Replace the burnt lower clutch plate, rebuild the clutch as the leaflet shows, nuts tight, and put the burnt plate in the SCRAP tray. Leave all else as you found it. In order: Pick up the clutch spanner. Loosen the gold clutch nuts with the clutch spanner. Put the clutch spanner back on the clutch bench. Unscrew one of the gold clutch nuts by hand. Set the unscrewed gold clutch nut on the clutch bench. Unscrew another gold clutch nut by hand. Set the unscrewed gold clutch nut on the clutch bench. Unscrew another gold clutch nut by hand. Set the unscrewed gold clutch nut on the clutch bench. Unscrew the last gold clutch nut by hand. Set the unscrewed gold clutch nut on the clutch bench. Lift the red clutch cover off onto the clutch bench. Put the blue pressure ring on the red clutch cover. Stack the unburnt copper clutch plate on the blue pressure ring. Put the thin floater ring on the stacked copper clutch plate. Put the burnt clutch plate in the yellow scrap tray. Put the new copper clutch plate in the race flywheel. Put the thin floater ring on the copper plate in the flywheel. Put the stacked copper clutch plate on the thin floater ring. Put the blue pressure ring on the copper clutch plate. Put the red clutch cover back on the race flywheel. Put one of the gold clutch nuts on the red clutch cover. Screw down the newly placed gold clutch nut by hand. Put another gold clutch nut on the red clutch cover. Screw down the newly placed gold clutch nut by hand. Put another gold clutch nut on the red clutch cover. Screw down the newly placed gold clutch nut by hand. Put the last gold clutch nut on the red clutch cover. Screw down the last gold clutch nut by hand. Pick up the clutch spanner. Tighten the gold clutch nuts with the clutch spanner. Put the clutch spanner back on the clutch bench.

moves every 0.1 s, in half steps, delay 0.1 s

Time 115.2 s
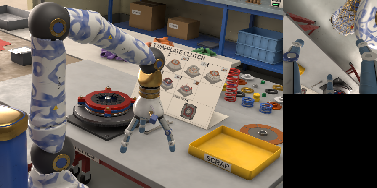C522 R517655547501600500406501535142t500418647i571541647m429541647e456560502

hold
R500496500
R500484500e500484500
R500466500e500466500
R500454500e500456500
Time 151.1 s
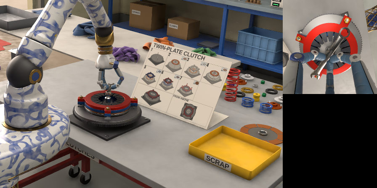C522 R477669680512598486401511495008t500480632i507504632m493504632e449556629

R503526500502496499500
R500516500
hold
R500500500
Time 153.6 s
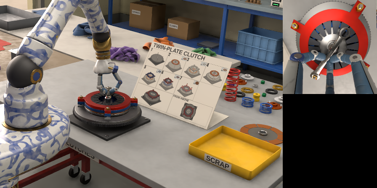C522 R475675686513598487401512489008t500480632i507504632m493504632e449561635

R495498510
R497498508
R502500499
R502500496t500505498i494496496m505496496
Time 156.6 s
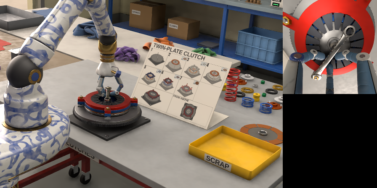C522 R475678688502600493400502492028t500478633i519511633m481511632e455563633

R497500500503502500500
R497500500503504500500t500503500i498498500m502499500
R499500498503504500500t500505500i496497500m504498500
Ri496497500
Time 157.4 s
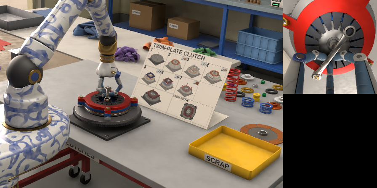C522 R475678688502600495400501494018t500482633i514509634m485509633e455562633

Ri495496499m504497500
Ri495497500m505497500
Ri500499499
Rm505497499
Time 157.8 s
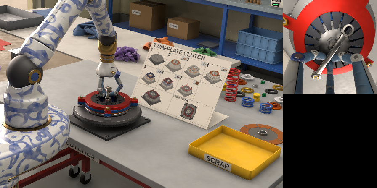C522 R475678688502600495400501494013t500479633i509506634m490506633e455562633

Rm505496499
Rt500502499i499499499m501498499
Rt500506497i494496496m504496496
Rt500510495i489494493m508494492
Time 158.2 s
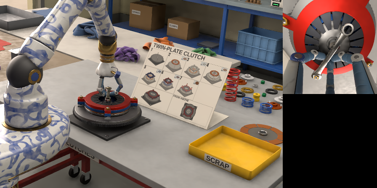C522 R475678688502600495400501494011t500479633i509506633m493505634e455562633

Rt500512493i488492491m511492489
Ri491493492
Rt500511494i491493493
Rm510492491
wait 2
R500496500496500498500t500516490i486489488m515488486
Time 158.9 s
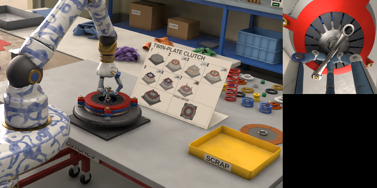C522 R475679688502600495400501494007t500481633i506505631m494505632e455562633

R498494501493500495500t500518488i484488484m518487482
R498492501491498492500i483487484
R500490503489498491500m518487482
R500490503489498494500t500518487
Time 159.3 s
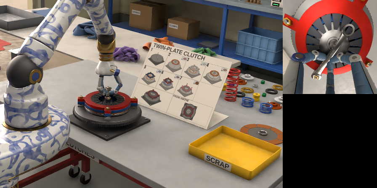C522 R475677688505599489400505493006t500481633i506505631m495505632e454563634

R500494503492496494500
R510496502496484495500t500518488i482488482m519488481
R517498501499472498500
R521500503500464500500
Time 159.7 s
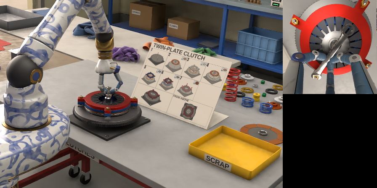C522 R476676688510598485401508485006t500482633i506505631m495505632e452564637

R524500506500464500500
R531498508500464500500
R531500510501462502500
R529500512503462500500
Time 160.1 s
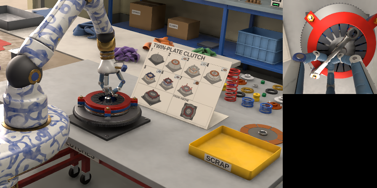C522 R480676689513598488409507460006t500484632i505507632m494506632e454564636

R528500513503462500500
R525500516500464500500
R522500516500466500500
R512500511500478500500
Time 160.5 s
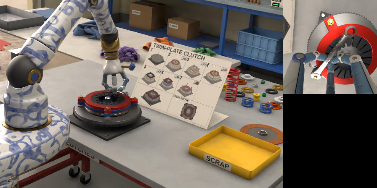C522 R485676691516598492422507438006t500483633i505507632m495506632e457565634

R503498503
hold
hold
R509496495t500515490i484487483m518487482
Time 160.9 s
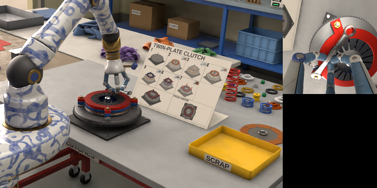C522 R486676692516598493426507433006t500483633i505506632m495506632e458566634

R515492490t500512492i486489486m515488485
R518484487t500511493i488490489m513489488
R512476487t500510493i490491490m512491489
R496462480500506500500t500510494i491492491m511491490
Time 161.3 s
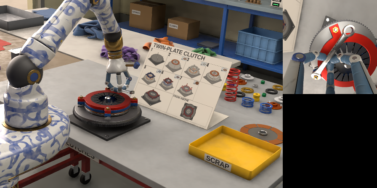C522 R489674690516598493426507433006t500482633i505506632m494505632e459565632

R475456469500514500500t500510494i491492492m510492491
R452468449500524500500t500509494i492493492
R435486429498534501500t500509494i492493493m509493492
R427496420498538501500i493493493
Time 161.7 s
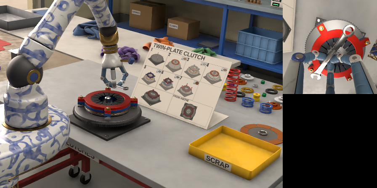C522 R482667682515598492419508443007t500481634i505505632m494505632e454557626

R423500419498540501500
R423500419498540501500i493494494
R426498419498538501500t500509495m508493493
R428500422497536503500
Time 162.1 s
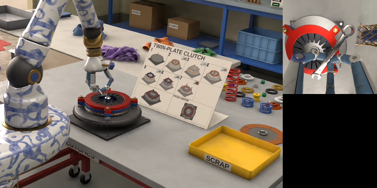C522 R466667665512599488406508468007t500481634i506505632m494505632e444548618

R436504431497534503500
R455516452497524503500
R475528471498514501500
R489534488
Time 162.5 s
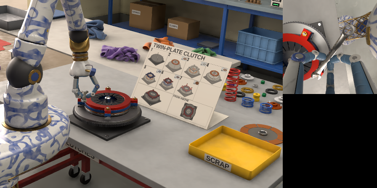C522 R454669653509599486401507487007t500481634i506505632m494505632e437543613

R496530495
R497518500
hold
hold
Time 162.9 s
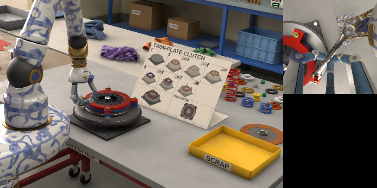C522 R453675652508599485401507489007t500481634i506505632m494505632e439545616

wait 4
R498500501
R497500505500500497500t500509494
R497502508500500494500
R495502510501500492500
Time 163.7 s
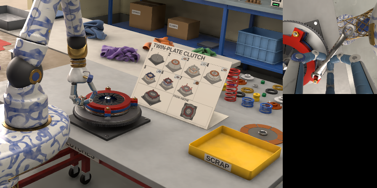C522 R453675653510598485401508489007t500481634i506505632m494505632e439546617

R495502510
R492502509502498496500
R495504510500498497500
R495504510
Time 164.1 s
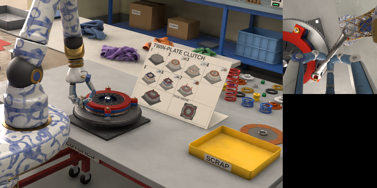C522 R452675655514598486401512488007t500481634i506505632m494505632e437546619

R496502511
R495502510
R495502510
R496500511
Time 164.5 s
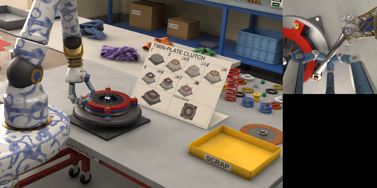C522 R451676657514598485401512488007t500481634i506505632m494505632e437547621

R496500511
R495500510
R497500508
hold
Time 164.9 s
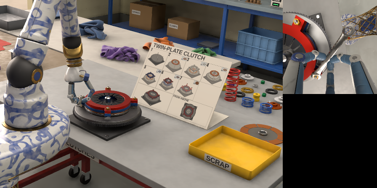C522 R450676659514598485401512488007t500481634i506505632m494505632e437548622

R500500500
Rm507494494
hold
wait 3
R510498502500486500500t500511493i491493492m509492492
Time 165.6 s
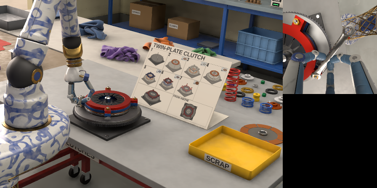C522 R450676659514598485401512488007t500481634i506505632m494505632e437548622

R518498503500472500500t500516489i485489486m515489486
R521500503500466500500t500519487i482488482m518487482
R524500506500466500500i482486481m519486481
R529500509500466500500
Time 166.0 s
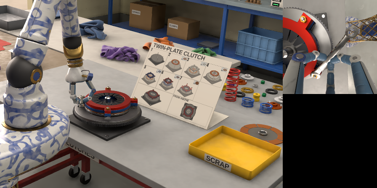C522 R452676659516598488405512473006t500483633i505507632m494506632e438548621

R531500510502464499500
R529500512503464500500
R525498513501464502500
R523498514500464500500
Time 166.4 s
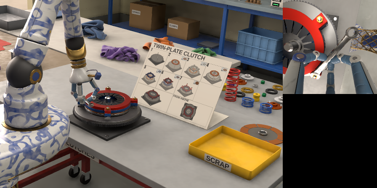C522 R457676660519598492414512450006t500483633i505507632m495506632e440547620

R520500514500468500500
R514500509500480500500
hold
R500498500501498499500
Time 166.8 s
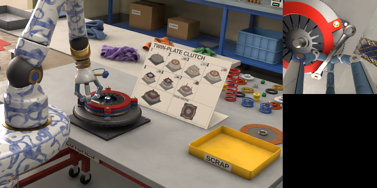C522 R461676663519598496426512433006t500483633i505506632m495506632e442548619

hold
R500500500500500500500
R502500499t500516488i483487483m518487483
R508496493t500514490i485488486m515488486
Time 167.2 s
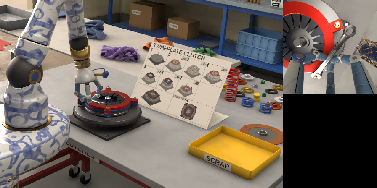C522 R461676663520598497427513433006t500483633i505506632m495505632e442548619

R514492488t500513492i487490489m513490489
R516484488t500512492i489490490m512490490
R515476492500502500500t500511493i490491491m511491491
R511464501500510500500i491491492m510491492
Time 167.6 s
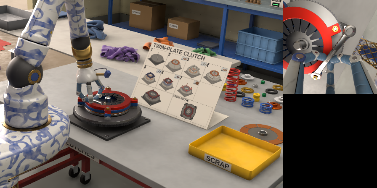C522 R463675661520598497427512433006t500482633i505506632m495505632e442547617

R508458509500522500500t500510493i491492492m510492492
R509470519500542500500m509492492
R511486525497560500500t500510494i492492493
R515496529497570500500
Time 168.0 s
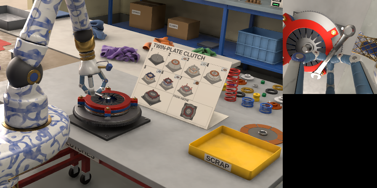C522 R465667662519598494417513446007t500482633i506506632m495505633e441545614

R516498531500572500500i492493493m509492493
R517500528500572500500
R517500528500572500500
R516500531500572500500
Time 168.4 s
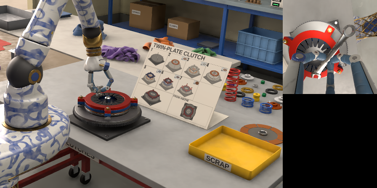C522 R469667668513598485401512494007t500481634i506506632m494505633e444549621

R516500531500570500500
R518500529502570499500
R518500529502572499500
R518500529500572500500
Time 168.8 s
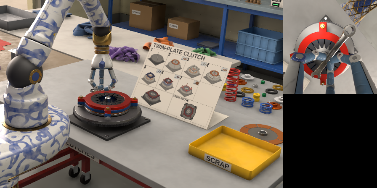C522 R472667674503598480411512545007t500481634i506506632m494505633e448554627

R517500528500572500500
R517500528500572500500
R517498528502572499500
R519498528502570499500
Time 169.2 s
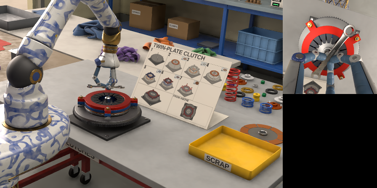C522 R475667680493598481447512584007t500481634i506506632m495505633e451559632

R517500528500572500500
R517500528500572500500
R515500526502570499500
R513502521502566499500
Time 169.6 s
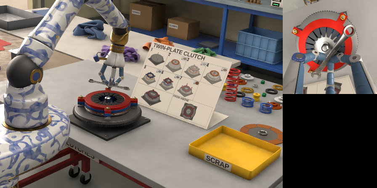C522 R479667686485598487496512599007t500481634i506506632m494505633e453563635

R510508518502558499500
R509518513503540500500t500510494m508492493
R506526510501520502500
R505528506
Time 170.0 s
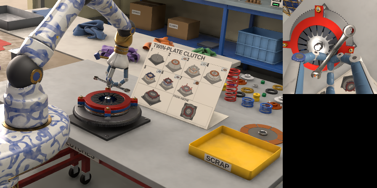C522 R481669691482598495536511593007t500481634i506506632m494505633e453564636

R503528503500502500500
R500518500
hold
hold
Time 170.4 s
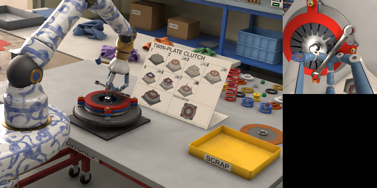C522 R482675692481598496539512591007t500481634i506506632m494505633e455568639

hold
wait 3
R502498499
R507500499
R510500499500498500500
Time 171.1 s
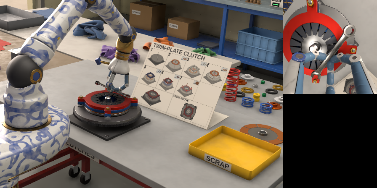C522 R482675691481598496539511591007t500481634i506506632m494505633e455567638

R510502499
R510502499
R510502499500500497500
R511502498
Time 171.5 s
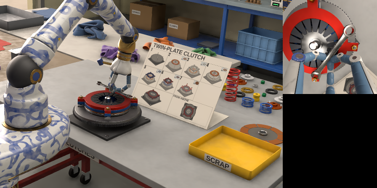C522 R484675691481598496538511592007t500481634i506506632m494505633e456569639

R510502496
R511502498
R511502498
R511502498
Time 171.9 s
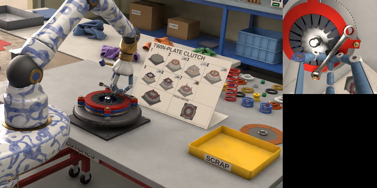C522 R486676691482598496538511592007t500481634i506506632m494505633e457569639

R511500498
R510500499
R509500498
R509498498
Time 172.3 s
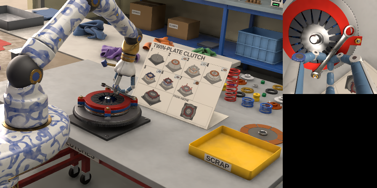C522 R489676691482598496538511592007t500481634i506506632m494505633e458570639

R504498499
R500500500
hold
R502498499
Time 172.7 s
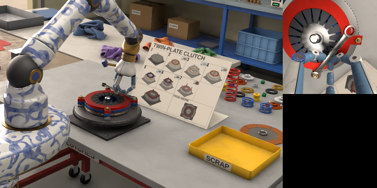C522 R489676691482598496538511592007t500481634i506506632m494505633e458570639

R502498499
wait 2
R500500497500498500500
R498500491500484500500t500514491i487490488m513489487
R494498484500470500500t500519487i482487481m519486480
R494498478500464500500t500519486i481487480m519486479
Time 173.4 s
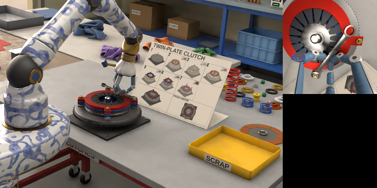C522 R489676690483598495534511593007t500481634i506506632m495505633e458570638

R493500474498464501500m519486480
R494500468498464501500t500517488i482485481
R495500467498462501500
R498500467501462502500
